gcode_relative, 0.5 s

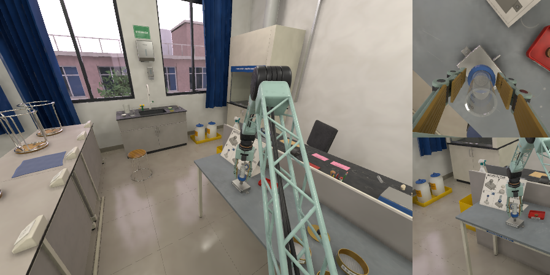R 723 -499 102, 0 0 -100, -74 -67 0, 72. Camera 61 166 829, 80 -44 -41, -48 -88 0

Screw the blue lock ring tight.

G91 G1 X0.1 Y-0.4 Z-0.2 A0.0 B0.0 C0.0 S41.9
